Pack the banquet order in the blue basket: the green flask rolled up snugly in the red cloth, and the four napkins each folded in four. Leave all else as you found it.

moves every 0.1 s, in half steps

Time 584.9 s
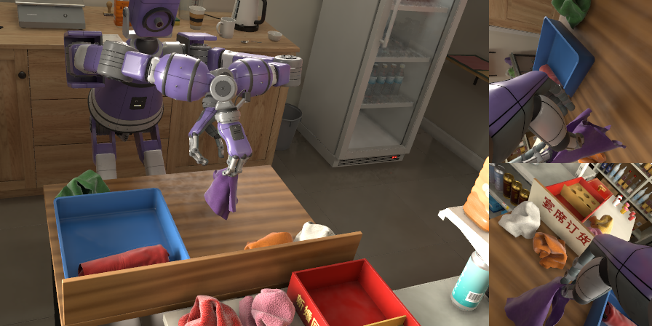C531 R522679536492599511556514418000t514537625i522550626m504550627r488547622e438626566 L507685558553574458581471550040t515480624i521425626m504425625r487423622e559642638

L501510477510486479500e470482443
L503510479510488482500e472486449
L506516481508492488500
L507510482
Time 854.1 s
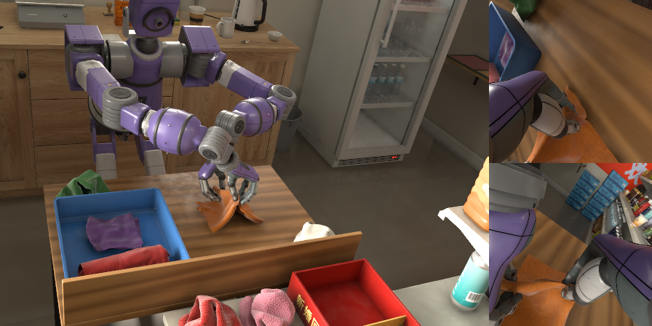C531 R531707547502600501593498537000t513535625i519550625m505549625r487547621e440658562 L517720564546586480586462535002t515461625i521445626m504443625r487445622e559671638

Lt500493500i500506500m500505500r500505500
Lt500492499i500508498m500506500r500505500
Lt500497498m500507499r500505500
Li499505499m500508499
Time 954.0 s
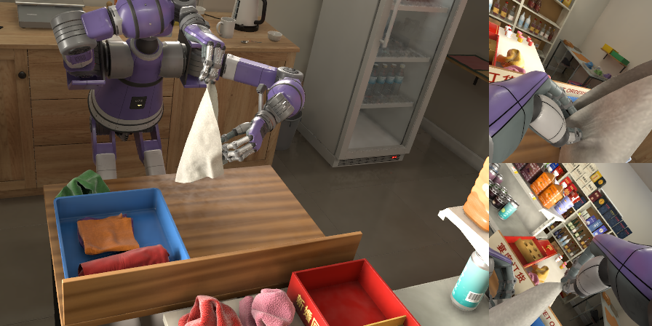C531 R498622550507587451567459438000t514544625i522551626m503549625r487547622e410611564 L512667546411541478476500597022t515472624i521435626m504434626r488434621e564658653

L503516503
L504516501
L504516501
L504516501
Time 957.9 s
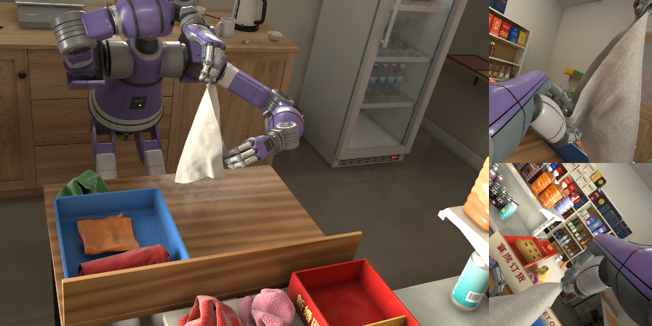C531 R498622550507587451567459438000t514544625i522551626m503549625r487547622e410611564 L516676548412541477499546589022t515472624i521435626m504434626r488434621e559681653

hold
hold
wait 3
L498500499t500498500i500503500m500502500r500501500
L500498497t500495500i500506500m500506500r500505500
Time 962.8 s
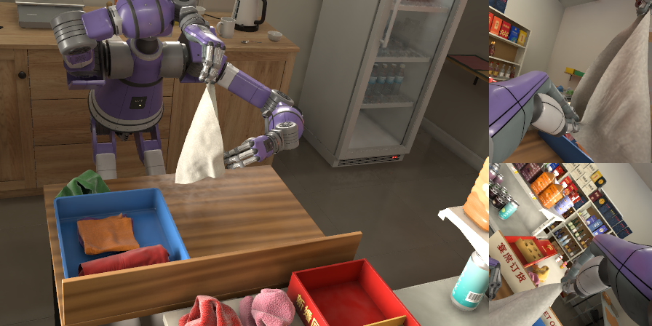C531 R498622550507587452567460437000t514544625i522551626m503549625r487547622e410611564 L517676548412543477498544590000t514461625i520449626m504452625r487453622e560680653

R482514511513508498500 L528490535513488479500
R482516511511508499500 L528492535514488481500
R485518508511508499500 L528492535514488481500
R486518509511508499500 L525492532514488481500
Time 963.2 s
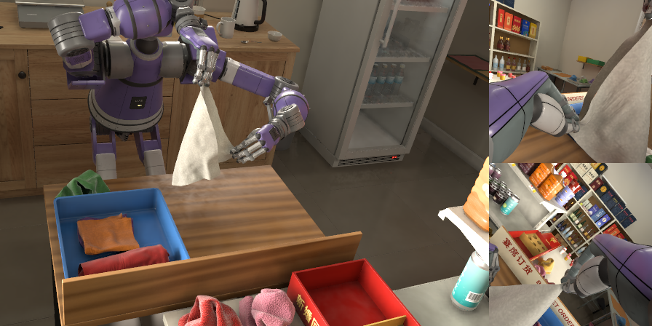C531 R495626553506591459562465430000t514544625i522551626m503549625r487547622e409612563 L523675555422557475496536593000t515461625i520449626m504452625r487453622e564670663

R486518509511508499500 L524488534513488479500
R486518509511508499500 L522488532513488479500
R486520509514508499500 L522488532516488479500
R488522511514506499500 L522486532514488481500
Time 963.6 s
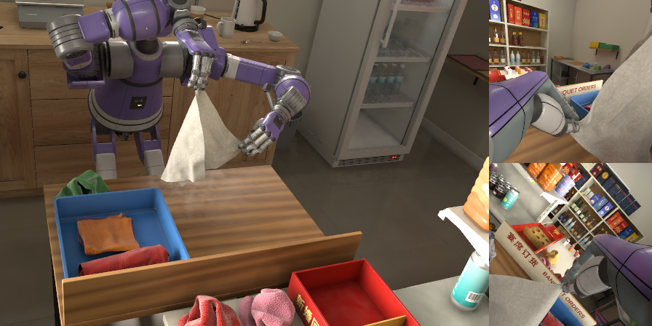C531 R492630555504594467558470424000t514544625i522551626m503549625r487547622e408613562 L528673562433570474492528596000t515460625i520448626m504452625r487453622e565662670

R488526508511508499500 L522484532514488481500
R489526509511508499500 L521482531514488481500
R492524512511508499500 L518480531514488481500
R494524510511508499500 L516480530513488479500
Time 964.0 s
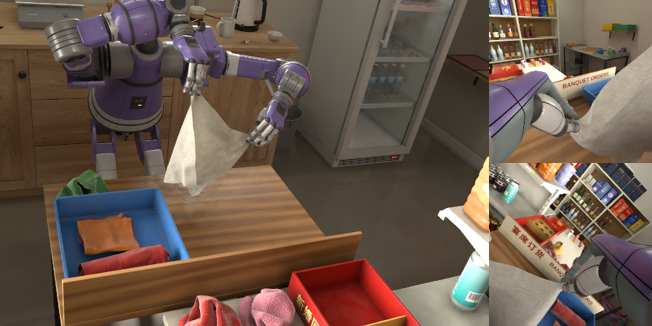C531 R489635557504597474553476419000t514544625i522551626m503549625r487547622e408615561 L533670569446581476487520597000t515460625i520448626m504453625r487453622e565657675

R495524512511506499500 L515478529513490479500
R495522512511506499500 L515476529514490481500
R495522512513508498500i498487495 L513474530516488479500
R497522513513508498500 L512472529514486481500
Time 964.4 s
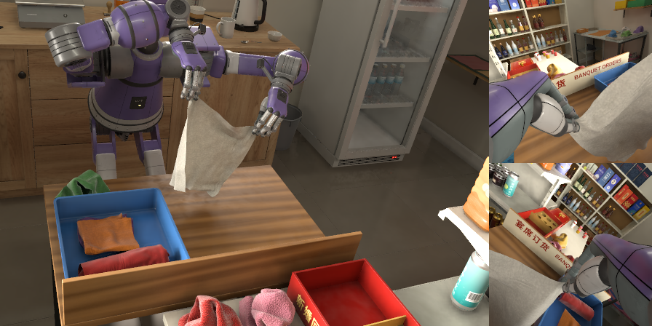C531 R488640560504598482549483415000t514544625i522552626m503549625r487547622e408618559 L537666575460590481481512597000t515460625i520448626m504453625r487453622e565654677

R497524513511508499500 L513474527514488481500
R498528511511508499500 L513476527514488481500
R498532511511506499500 L510480528513488479500
R498534511514506499500e496502499 L509480529513488479500
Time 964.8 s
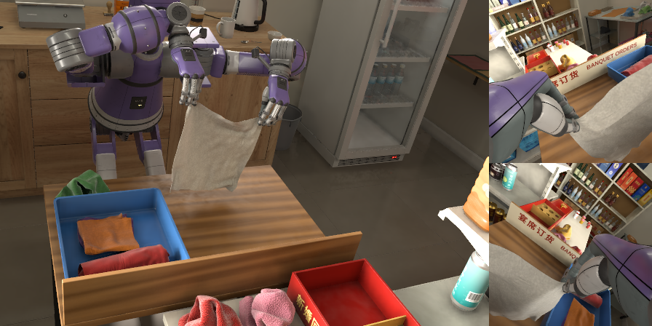C531 R488646563504599490544490411000t514544625i522551626m503549625r487547622e409621558 L540661581475596486473507596000t515460625i520448626m504453625r487453622e565652675

R498534511513508498500e492492503 L509482526514488481500e502484486
R499536513511508499500e497498500 L509482526514488481500
R501538514511508499500e502512494 L509484526514488481500
R502538513511508499500 L507488525514490481500
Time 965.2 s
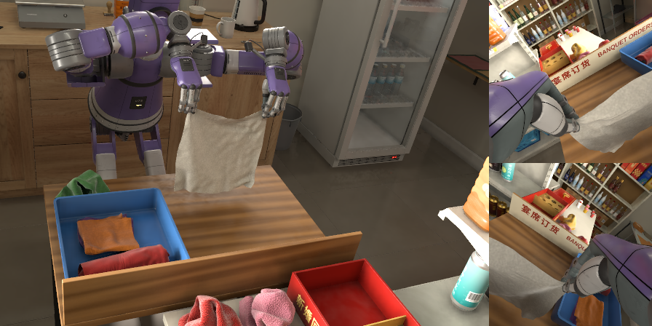C531 R488652566504600498540496408000t514544625i522551626m503549625r487547622e408621558 L542658587488599493466503594000t515460625i520448626m504453625r487453622e565649672

R501526508 L505494515510494488500
R499510504503502500500 L502496507
hold
L500500500500500500500
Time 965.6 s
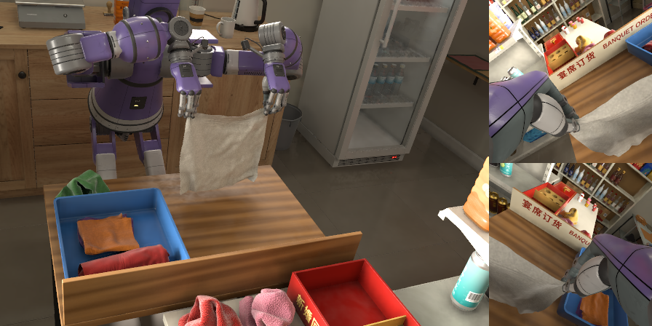C531 R488657567505600502537500407000t514544625i522551626m503549626r487547622e409622557 L543657590495600498463500593000t515460625i520448626m504453625r487453622e565648670

hold
hold
hold
hold
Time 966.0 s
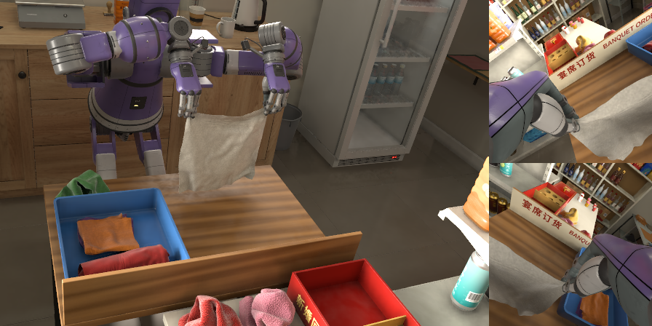C531 R488657567505600502537500407000t514544625i522551626m503549626r487547622e409622557 L543657589495600498462500593000t515460625i520448626m504453625r487453622e565648670

hold
hold
hold
hold
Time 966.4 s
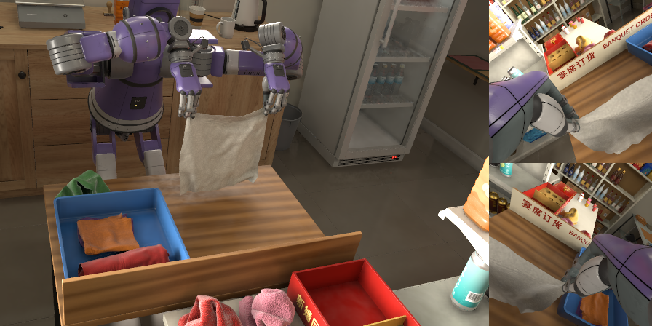C531 R488656567505600502537500407000t514544625i522551626m503549626r487547622e409622557 L543657589495600498463500593000t515460625i520448626m504453625r487453622e565648670

hold
hold
hold
hold
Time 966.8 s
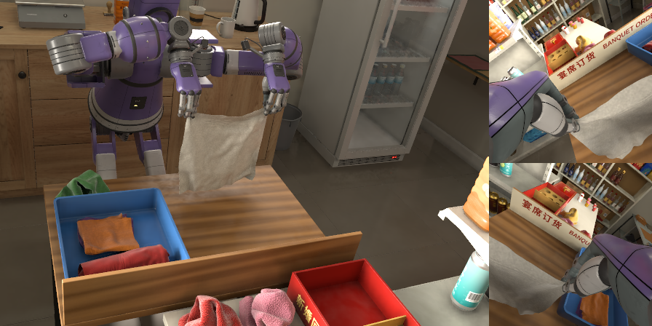C531 R488656567505600502537500407000t514544625i522551626m503549626r487547622e409622557 L543657589495600498463500593000t515460625i520448626m504453625r487453622e565648670

hold
R500522497 L500522500
R500542494 L503544497
R501546493 L504548495
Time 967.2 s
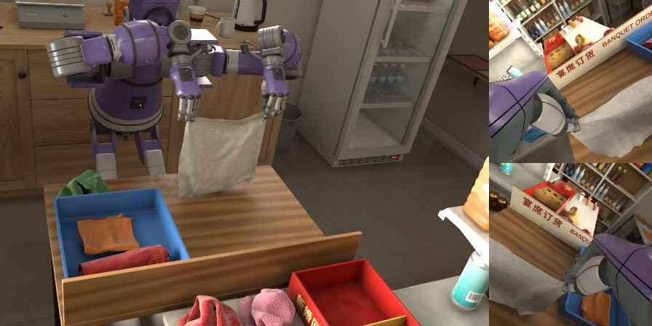C531 R488661567505600502537500407000t514544625i522551626m503549626r487547622e409625556 L543661589495600498463500593000t515460625i520448626m504453625r487453622e565650672

R504536490 L506536490
R507526480 L509524481
R511520469 L513518469
R515514458 L515514458
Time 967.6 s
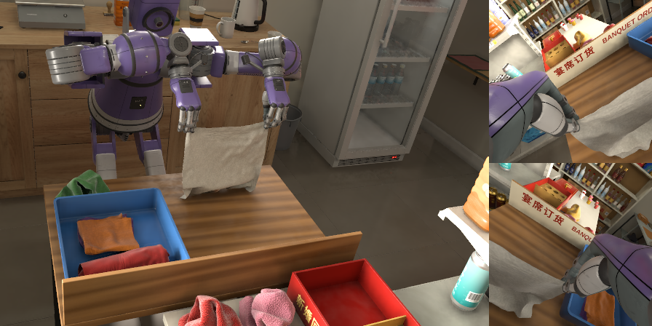C531 R489667563505600502537500407000t514544625i522551626m503549626r487547622e408629555 L545667586495600498463500593000t515460625i520448626m504453625r487453622e565651672

R519510450 L518512452
R520510449e500508497 L519510450
R521512452 L521512452
R518514455 L521514455
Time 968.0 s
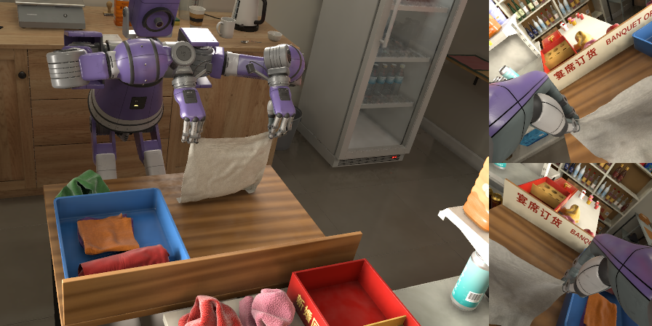C531 R493669553505600502537500407000t514544625i522551626m503549626r487547622e409631554 L549669575495600498463500593000t515460625i520448626m504453625r487453622e565653664

R517518459 L518518458
R517518459 L517518459
R516518461 L516518461
R516520461 L516520461
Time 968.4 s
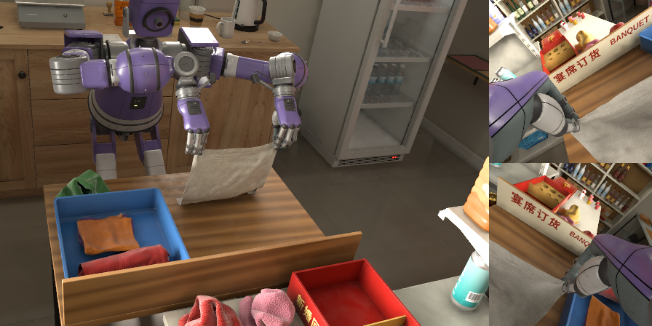C531 R497673544505600502537500407000t514544625i522551626m503549626r487547622e411635553 L553673567495600499463499593000t515460625i520448626m504453625r487453622e565655657

R516522463 L513520464
R510514477 L510514477
R502504491
L500500500
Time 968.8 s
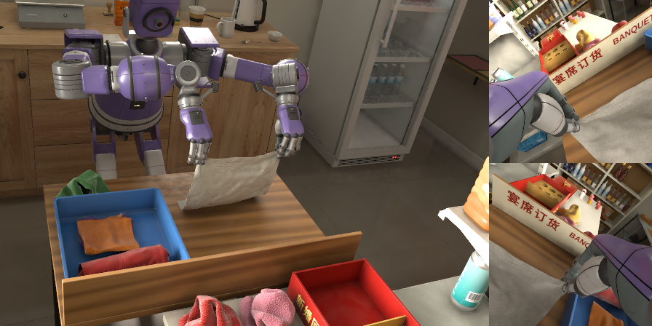C531 R499676539505600502537500407000t514544625i522551626m503549626r487547622e412637553 L555676562495600498463500593000t515460625i520448626m504453625r487453622e564656653

hold
hold
hold
hold
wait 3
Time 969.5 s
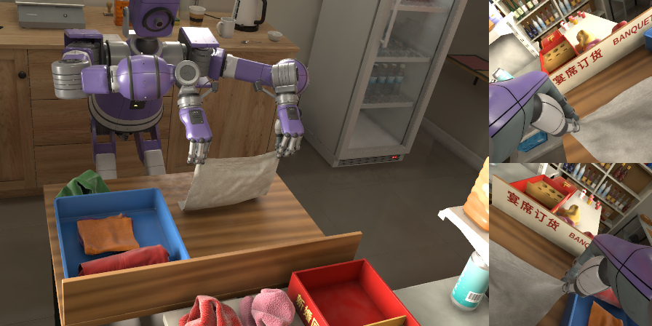C531 R499675539505600502537500407000t514544625i522551626m503549626r487547622e412637553 L555676562495600498463500593000t515460625i520448626m504453625r487453622e564656653

R505502488 L505502488
R508506478 L508504478e497496485
R511508472 L511506472
R509506474 L512506474
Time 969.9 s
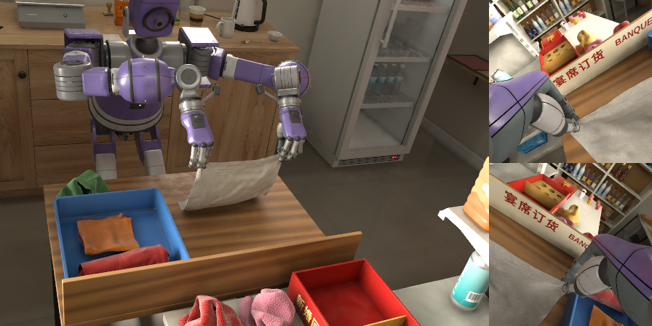C531 R500676535505600502537500407000t514544625i522551626m503549626r487547622e413638553 L557676558495600498462500593000t515460625i520448626m504453625r487453622e564656651

R511506475e509498502 L511508475
R512506474 L511506475
R511506472 L511506475
R508506475 L510506477
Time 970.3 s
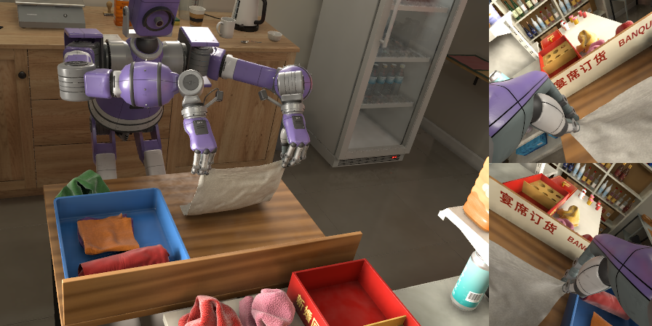C531 R502678529505600502537500407000t514544625i522551626m503549626r487547622e415638553 L559678552495600498463500593000t515460625i520448626m504453625r487453622e563656646

R506504484 L506504484
hold
hold
hold
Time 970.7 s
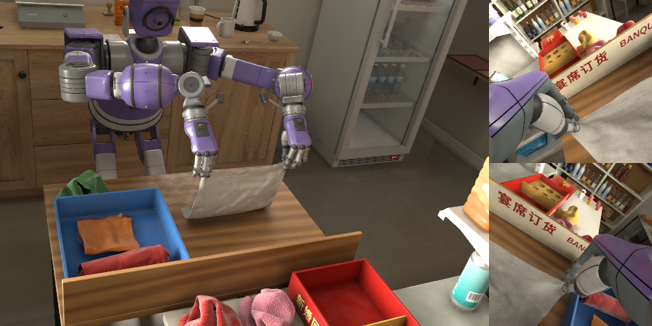C531 R503678528505600502537500407000t514544625i522551626m503549626r487547622e416639553 L559678551495600498463500593000t515460625i520448626m504453625r487453622e563656644

hold
hold
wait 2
R505512488 L506512487
R510524477 L511524475
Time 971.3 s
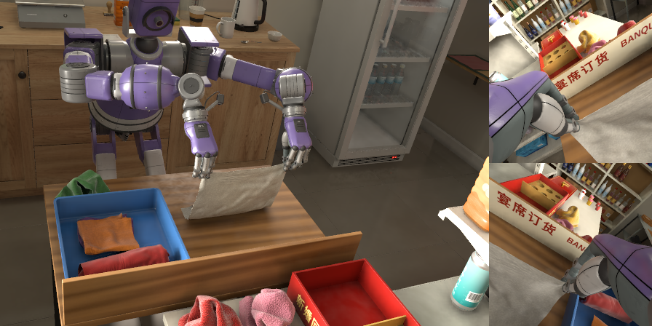C531 R503679528505600502537500407000t514544625i522551626m503549626r487547622e416639553 L560679550495600498462500593000t515460625i520448626m504453625r487453622e562656644

R512534468 L512534468
R511532469 L512534471
R509534474 L511534475
R510534477 L510534477
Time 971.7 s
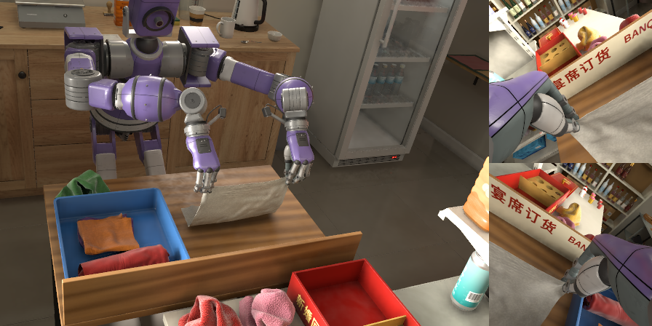C531 R506686521505600502537500407000t514544625i522551626m503549626r487547622e419643553 L562687544495600498463500593000t515460625i520448626m504453625r487453622e561659640

R508536478 L510536477
R508536478 L508538478
R507538480 L509536481
R507540482 L507536482
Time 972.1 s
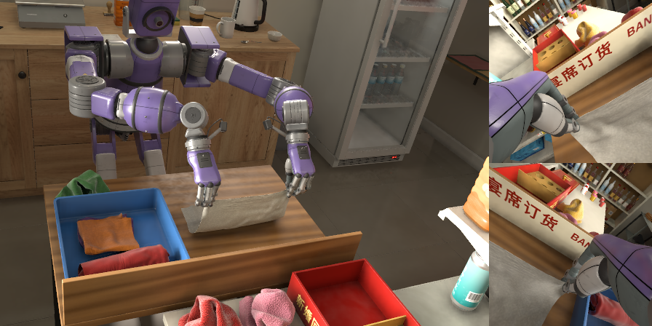C531 R507693517505600502537500407000t514544625i522551626m503549626r487547622e421648554 L564693540495600498463500593000t515460625i520448626m504453625r487453622e559662636

R507540485e509514502 L505540485
R506540487 L506542487
R505540488 L505542488
R504540490 L504540490e497510495
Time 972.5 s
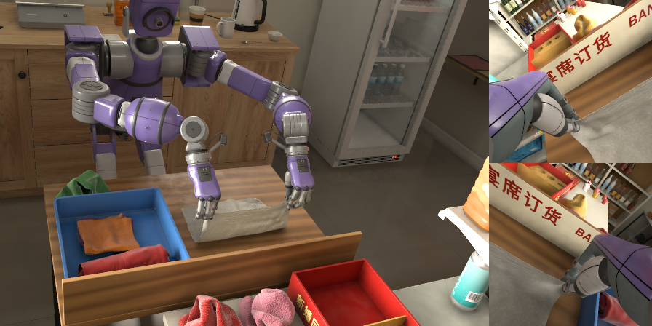C531 R509703514505600502537500407000t514544625i522551626m503549626r487547622e423652554 L565703537495600498463500593000t515460625i520448626m504453625r487453622e558666634

R502526494 L502524494
hold
hold
R499500502 L500500500
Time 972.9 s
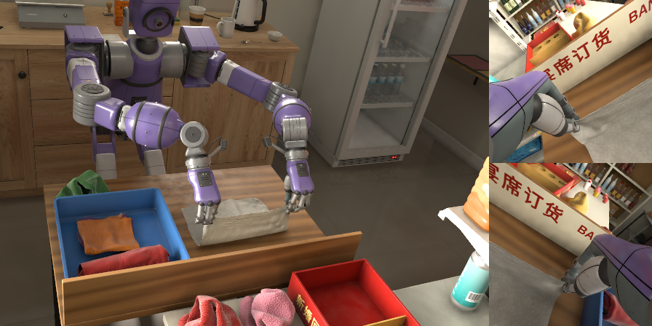C531 R509705513505600502537500407000t514544625i522551626m503549626r487547622e423654554 L566705536495600498463500593000t515460625i520448626m504453625r487453622e558666634

hold
hold
hold
R490490521494500498500 L490490523494500498500
R482480542490500496500 L480480544488500495500
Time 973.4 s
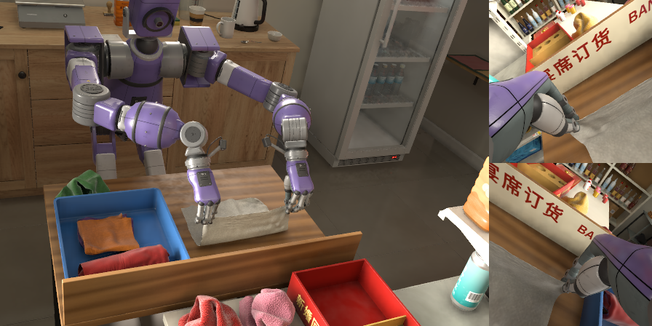C531 R508704514505600501537499407000t514544625i522551626m503549626r487547622e422653554 L565704537496600497463501593000t515460625i520448626m504453625r487453622e559666636

R476476556487500494500 L477478557487500494500
R477482554487500494500e465486491 L477484554487500494500
R479496548487500494500e471490494 L478496550487500497500
R481504547488500495500 L479502548487500497500
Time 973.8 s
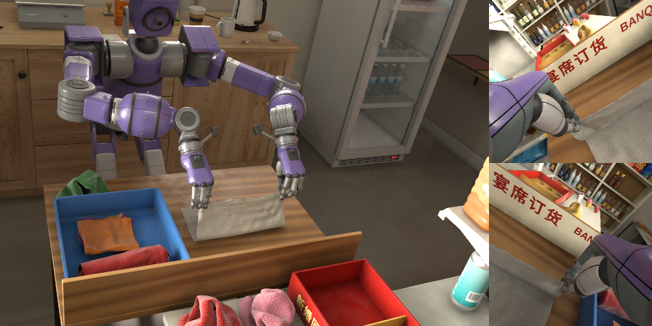C531 R504701525510599490537487408000t514544625i522551626m503549625r487547622e414651552 L560701548500599487463512592000t515460625i520448626m504453625r487453622e563666651

R479514548488500495500 L478516550488500495500
R479524548487500497500 L478524550488500495500
R481536547487500497500 L479536545488500495500
R483540541488500495500 L482540542488500495500
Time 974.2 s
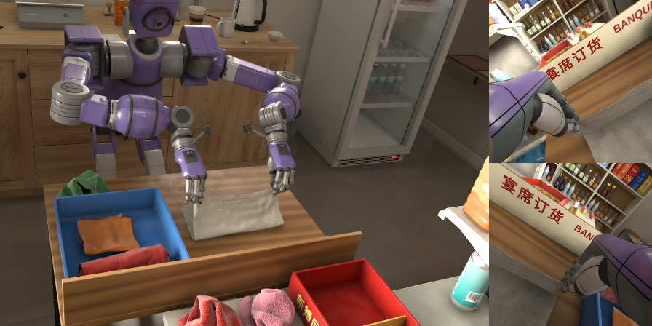C531 R500705535513597481537478410000t514544625i522551626m503548625r487547622e410654551 L556705558504597478463522590000t515460625i520448626m504453625r487453622e564667664

R484540537490500496500e497522500 L482540540488500495500
R487536534490500496500e502520501 L484534534490502496500
R489532531491500498500e504518501 L485532529491502498500
R489532528494500498500e506520502 L488532526493500499500
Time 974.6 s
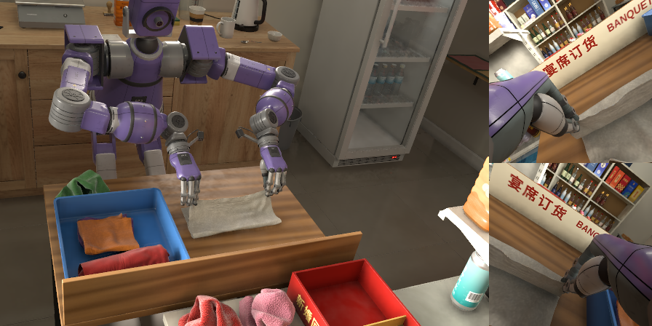C531 R497712541516595475536471411000t514544625i522551626m503548625r487547622e410659551 L553712564506596471464529589000t515461625i520448626m504453625r487453622e564667673

R489528522494500498500 L489528525494500498500
R490526521494500498500 L490526523494500498500
R492526522494500498500 L490526521493500496500
R492524522493500496500 L492524522493500496500
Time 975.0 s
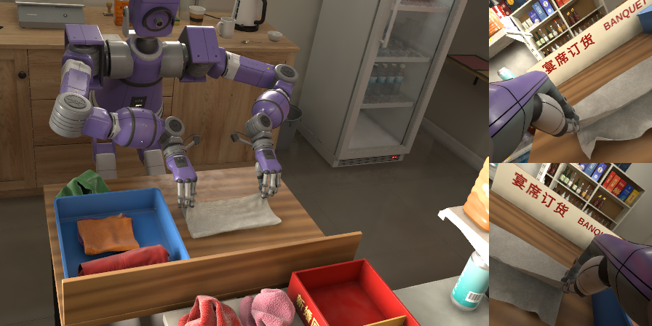C531 R495718546518594470535466413000t514543625i522551626m503548625r487547622e411663551 L551718569508594466465535587000t515461625i520448626m504453625r487453622e563667677

R492522522491500498500 L492522522493500496500
R492522522491500498500 L493522520493500496500
R493520520491500498500 L491520519491500498500
R493518518493500496500 L494518519494500498500
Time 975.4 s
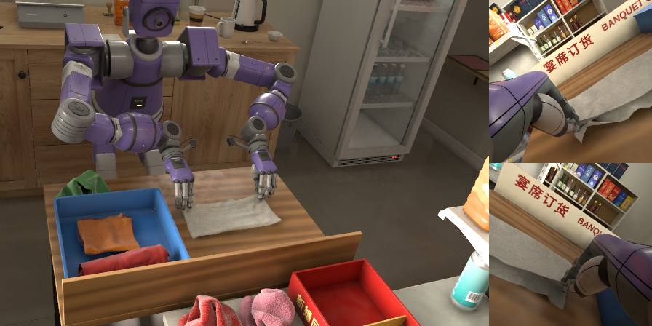C531 R493722550520591465535460415000t514543625i522551626m503548625r487547622e412667552 L549722573510591460466541585000t515461625i520448626m504453625r487453622e563667681

R495510512e506506502 L495510512496500499500
hold
L500500500
hold
Lm500504498
